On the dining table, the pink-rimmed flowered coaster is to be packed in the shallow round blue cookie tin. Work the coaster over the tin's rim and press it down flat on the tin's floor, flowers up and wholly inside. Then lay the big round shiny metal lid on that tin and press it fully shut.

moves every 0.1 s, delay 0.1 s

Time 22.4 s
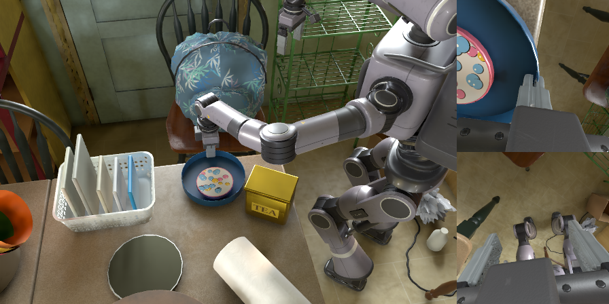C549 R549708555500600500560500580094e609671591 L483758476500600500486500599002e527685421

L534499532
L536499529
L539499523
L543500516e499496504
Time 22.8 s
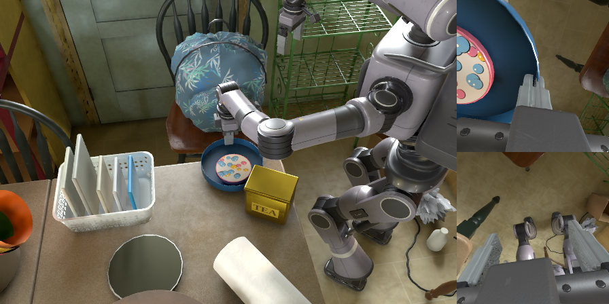C549 R549708555500600500560500580094e609671591 L498758489499600500486500599002e526685424

L542500509
L537500503
L529502499
L520504498
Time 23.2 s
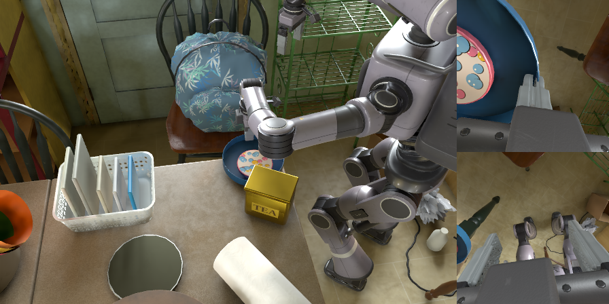C549 R549708555500600500560500580094e609671591 L515758493499600501487499599002e526684424

L511505499499500499529
hold
hold
hold
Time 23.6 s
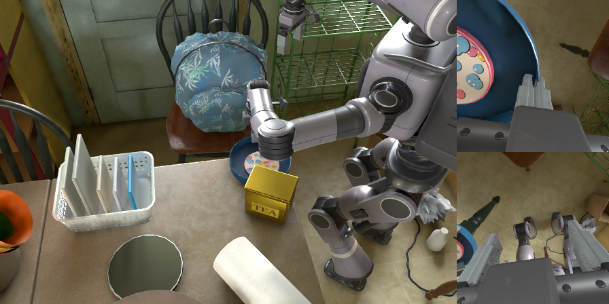C549 R549708555500600500560500580094e609671591 L519760492500600500486500599020e526685423

hold
hold
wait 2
L500483499
L498466497500501500469
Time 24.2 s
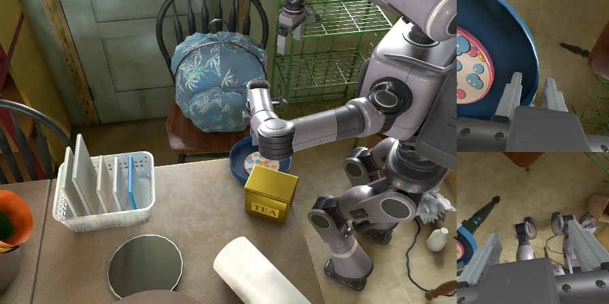C549 R549708555500600500560500580094e609671591 L519759492500600500486500599031e526685424

L491462487498503500500
L484471476496506500500
L477483465494508500500
L474493459493510500500e510499481
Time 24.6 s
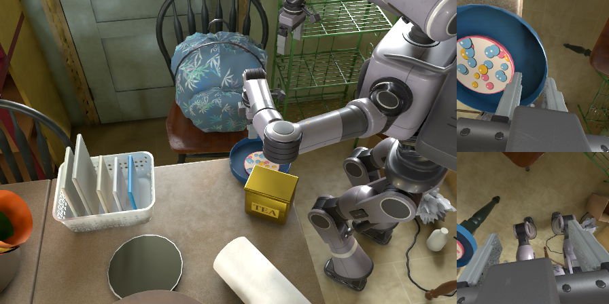C549 R549708555500600500560500580094e609671591 L514745485500600497493503600030e528682418

L472498456492511500500e510499482
L471499456492511500500
L471499457492511501500
L471498456493511501500
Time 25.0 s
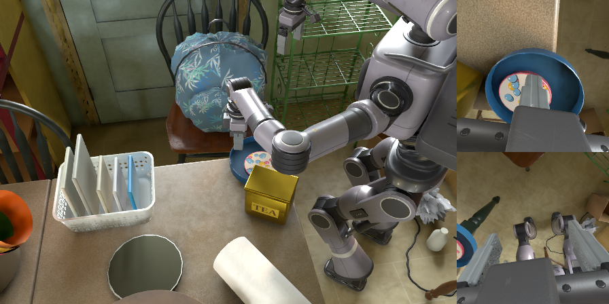C549 R549708555500600500560500580094e609671591 L502744466499599485508515599000e533682410

L472498457493510502500
L472498457492510502500
L472498457492511502500
L472498456493511502500
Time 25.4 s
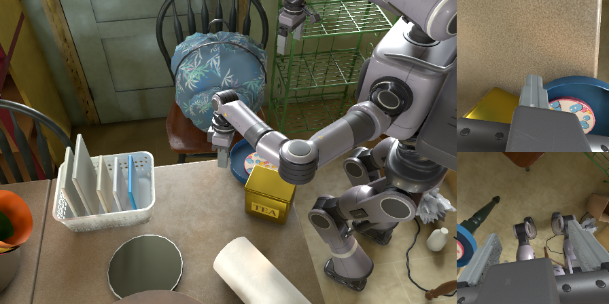C549 R549708555500600500560500580094e609671591 L490743447494597475523525594000e537683405

L472498456493511503500
L471499457492511504500
L470500458492511504500
L468501458493511504500
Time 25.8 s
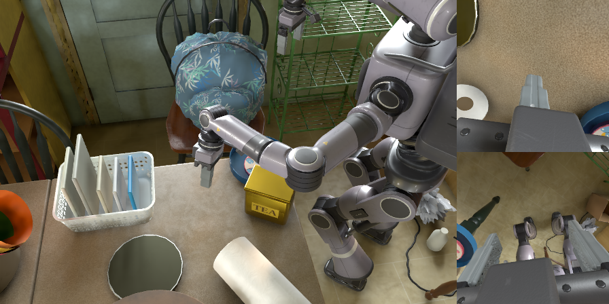C549 R549708555500600500560500580094e609671591 L478742429486593467536536586000e540685400

L467501460493512504500
L466502461493512504500
L465504461493512505500
Re501500500 L464505463493512506500e497498503
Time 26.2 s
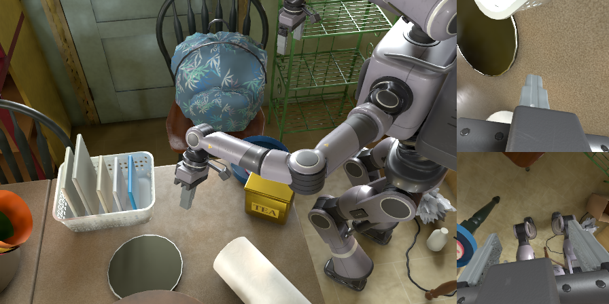C549 R549708555500600500560500580094e609671591 L464743411475589461548546575000e541686399

L464505464493512506500
L463504465494512506500
L463506464494512506500
L462506464494512507500
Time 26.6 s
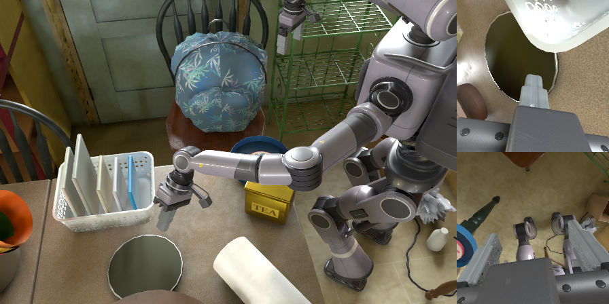C549 R549708555500600500560500580094e609671591 L449746394462582458556557561000e539686401

L463507465495512507500
L465506468495511507500
L477503480497507505500
hold
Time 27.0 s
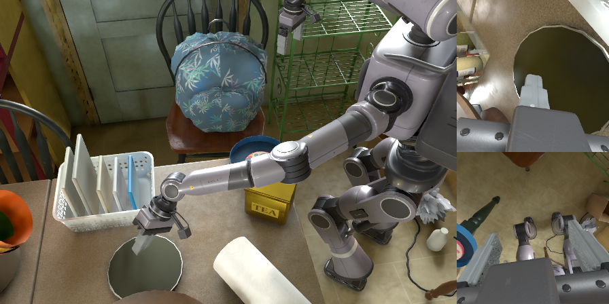C549 R549708555500600500560500580094e609671591 L435748380449575458559566546000e534689409

L498500501
L499500501500500501500
hold
hold
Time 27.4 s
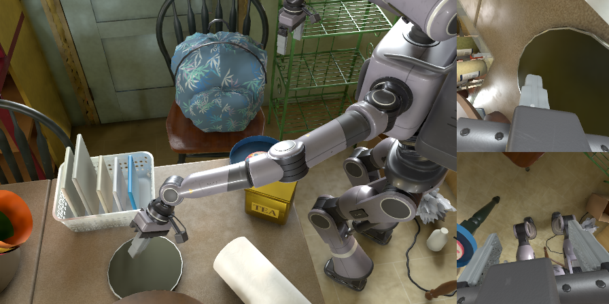C549 R549708555500600500560500580094e609671591 L434748379447574459559567545000e532690411

L500515501
L500528501
L500527501
L500516500
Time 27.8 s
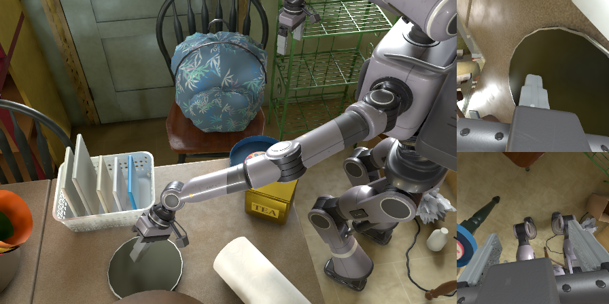C549 R549708555500600500560500580094e609671591 L434756379447574459559567545000e531693413

L500511500
L500511500
L500508500
hold
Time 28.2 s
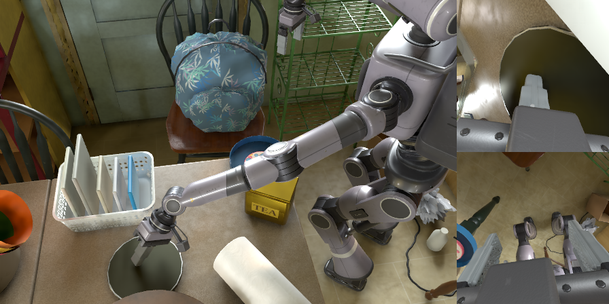C549 R549708555499600500560500580094e609671591 L434759379447574459558567545000e530697416

hold
L511505503502492497500
L522505506505485495500
L528505509506482494500e504485489
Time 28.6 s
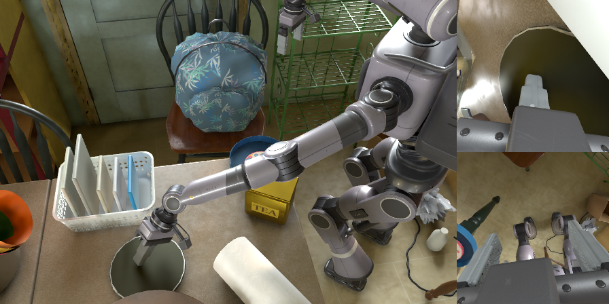C549 R549708555500600500560500580094e609671591 L437759380451575456556566550000e530696415

L528505508506481494500e503488493
L529505510507481494500
L530504511507482495500
L532504518507482496500
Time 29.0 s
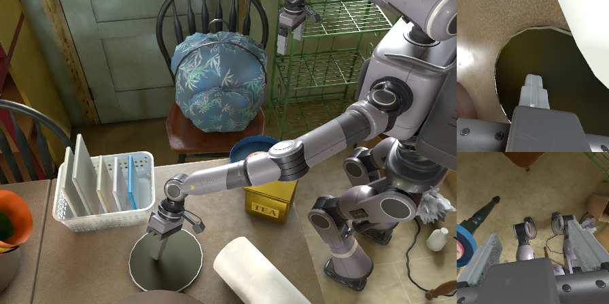C549 R549708555500600500560500580094e609671591 L448760384469582452544557569000e532690411

L531504526506484496500
L528504534504489497500
L524504539502494498500
L521504543
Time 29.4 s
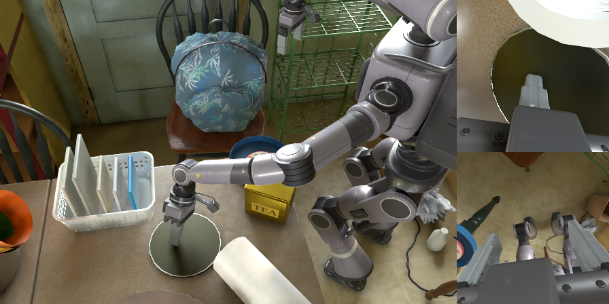C549 R549708555500600500560500580094e609671591 L460760396481586453532551580000e536688406

L518503544500499500500
L512503546498501501500e493497509
L505503548497504501500e487496517
L500503547495506502500e485497523
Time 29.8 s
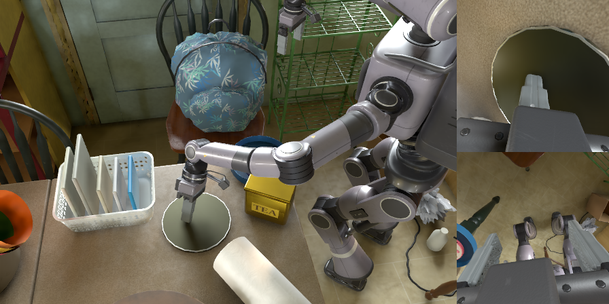C549 R549708555500600500560500580094e609671591 L466760415480585451532553578000e535687407

L496503546494507503500e485499528
L495503546494508503500e485499532
L494503547494509503500
L493503546494509503500
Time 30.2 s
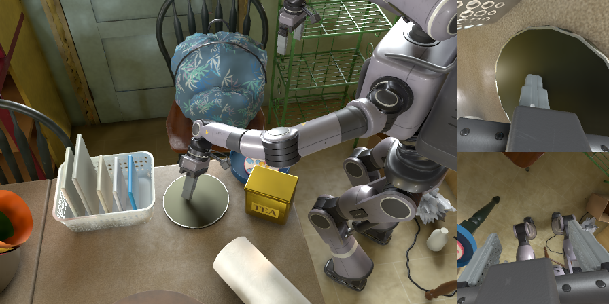C549 R549708555500600500560500580094e609671591 L464759435471579446537562569000e528686418

L493503545494508504500
L493504546494508504500
L494501546494509504540
L499489534497506503540
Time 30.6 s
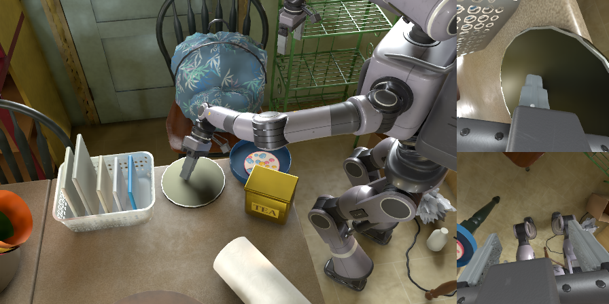C549 R549708555500600500560500580094e609671591 L461759454460571442541570558000e523687433

L505476521499502502540e499487508
L513478525498500502540
L521490537496500503540
L525499543495500503511
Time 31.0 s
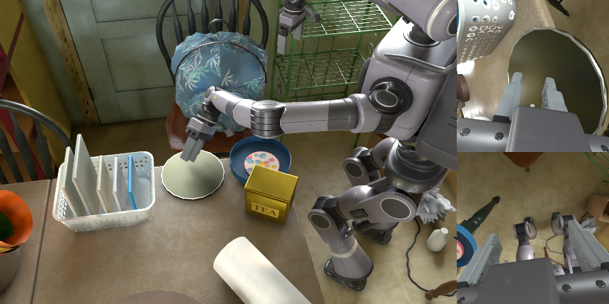C549 R549708555500600500560500580094e609671591 L464752466455567441541574554040e522684441

L526501543495500503500
L522507537495500504500e501507538
L517515529495500504500e503511536
L509523516496500503500
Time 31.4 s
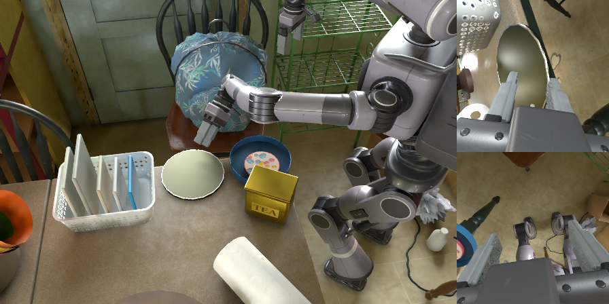C549 R549708555500600500560500580094e609671591 L474754483452560436536580548042e521687456

L504526506497500502500
L500517500498500502500
hold
hold
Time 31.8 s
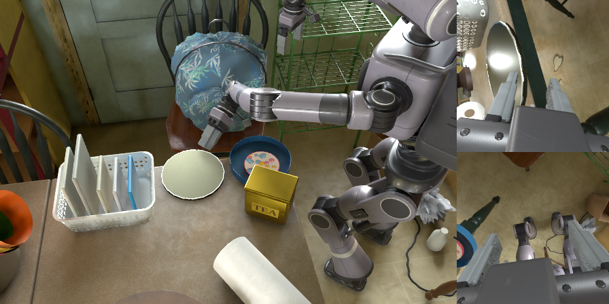C549 R549708555500600500560500580094e609671591 L475762486450556434533583544042e522693464

L500500500
L499500499
L495500492
L489499484
L486499479
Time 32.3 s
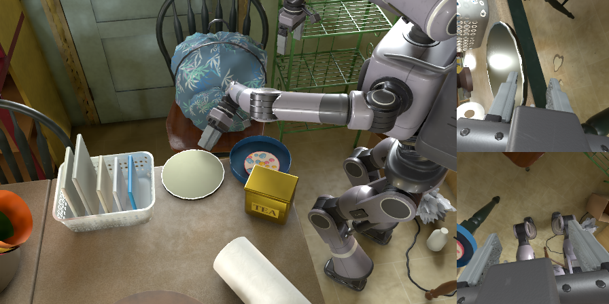C549 R549708555500600500560500580094e609671591 L475762485450556434533583544042e522693463

L487499480
L492500488
hold
L500500500
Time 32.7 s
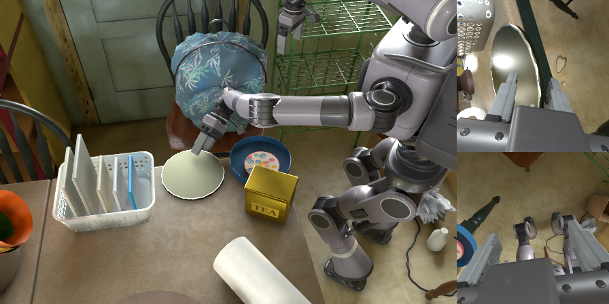C549 R549708555500600500560500580094e609671591 L470762477450556434534583545042e521693458

hold
L500500500500500500460
L500500500500500500460
L500500500500500500460
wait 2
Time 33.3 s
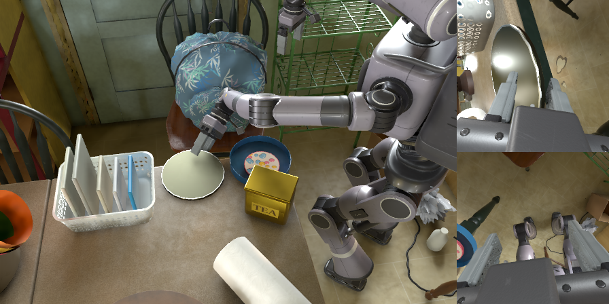C549 R549708555500600500560500580094e609671591 L470762477450556434534583544042e521693458

L501501500501500499490
L501502500502500498490
L500495500502500498490
L499486499502500498490e499486493
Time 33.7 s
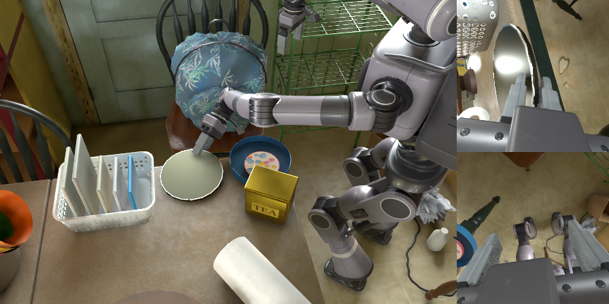C549 R549708555500600500560500580094e609671591 L470761477449554433532584543021e521693458

L498481498
L498479496502500498491
L496474494502500498492
L494470491502500498492
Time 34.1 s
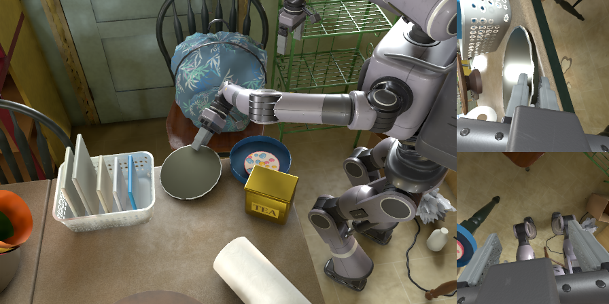C549 R549708555500600500560500580094e609671591 L469753476449554433532584543015e521687456

L492468489502500498493
L491469489502500499494
L494467493502500499495
L498467497e503480490
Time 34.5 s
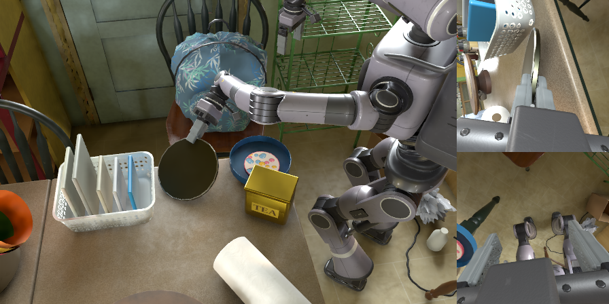C549 R549708555500600500560500580094e609671591 L466739472449555433533584543008e521680449

L500478499e502486496
L500492500
hold
hold
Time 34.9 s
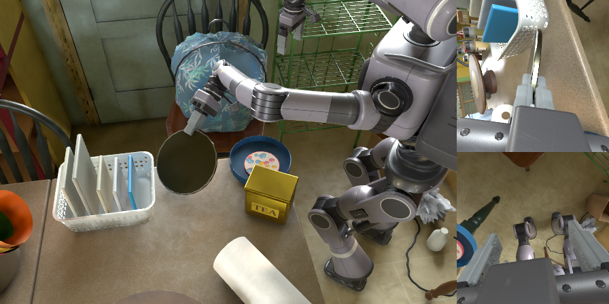C549 R549708555500600500560500580094e609671591 L466730471450556434534583545007e522675446

L520499507499502501500
L540498514498503501500
L549497517498504501500
L549498516499504501500
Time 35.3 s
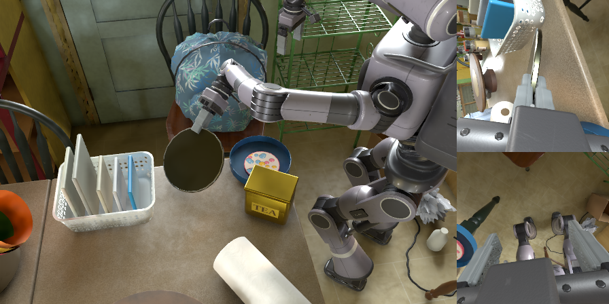C549 R549708555500600500560500580094e609671591 L474730474448555435534583543007e522675446

L549498516499504501500e501492512
L549498517498503501500e503482522
L550497517498503501500e507474531
L549498516498503501500e510472535
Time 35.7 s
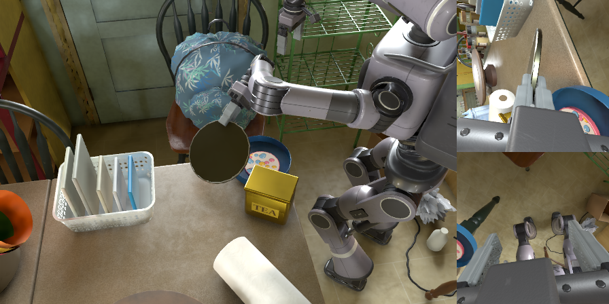C549 R549708555500600500560500580094e609671591 L494729482443553437536585539007e523671451

L549498516499503501500e514471540
L549498516499504501500e519471544
L548500515498503501500e521478544
L545504513498502501500e523484545
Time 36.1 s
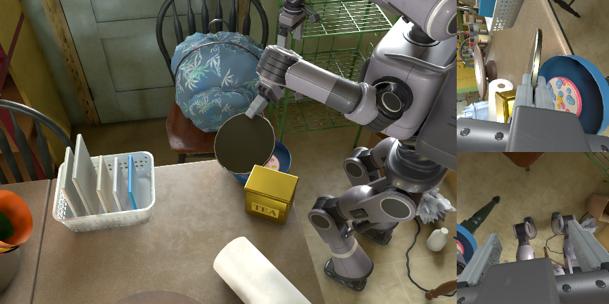C549 R549708555500600500560500580094e609671591 L515728489438551440536586536007e528659467

L539510510e519495539
L531515506499501501500
L521517503
L512515502499500500500
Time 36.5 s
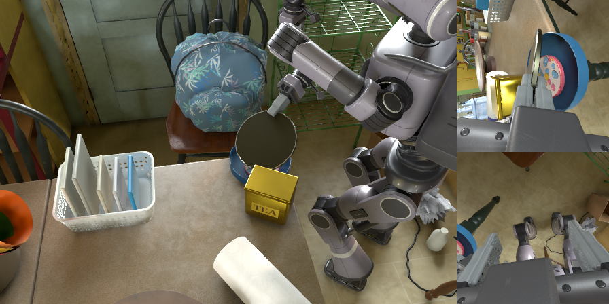C549 R549708555500600500560500580094e609671591 L532732494436549441536587534007e536657483

L506509501
hold
hold
hold
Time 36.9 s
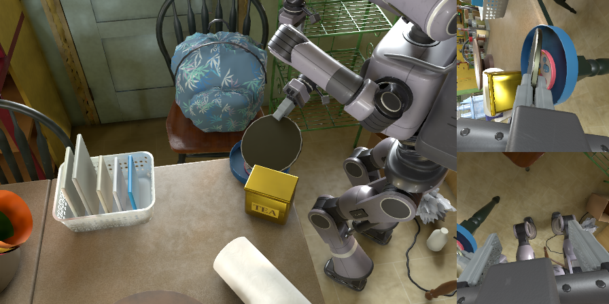C549 R549708555500600500560500580094e609671591 L535736494436549441536587533007e536660487

L500500500500500500537
hold
hold
hold
hold
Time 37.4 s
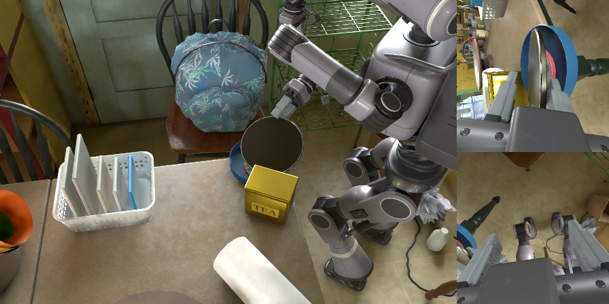C549 R549708555500600500560500580094e609671591 L535736494436549441536587533044e536660487

hold
L499507500
L498519500
L497528501
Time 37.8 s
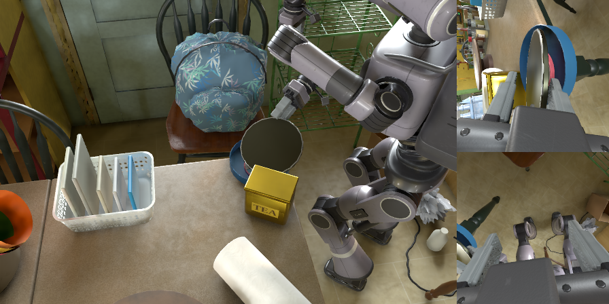C549 R549708555500600500560500580094e609671591 L535738494436549441536587533044e536661487

L497531501
L497529500
L498525500
L502520503
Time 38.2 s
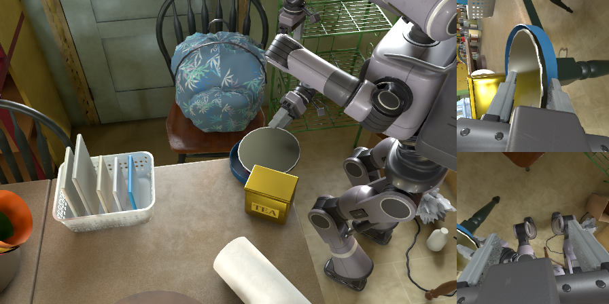C549 R549708555500600500560500580094e609671591 L533751494436548440536588533044e535670491

L509513509501500499500
L516505512502500498500
L521497510503500497500
L523490501504500496500e504490502
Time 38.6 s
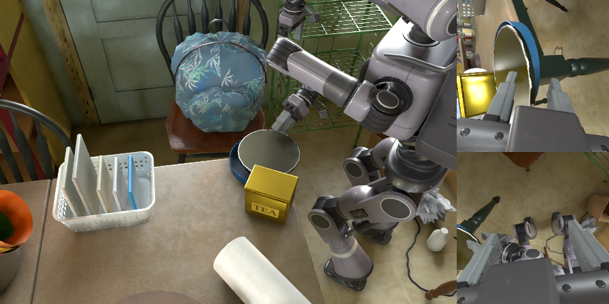C549 R549708555500600500560500580094e609671591 L538755498437551441537586534044e537676495

L523483487504500495500
L517483483504500496500
L508491490
hold
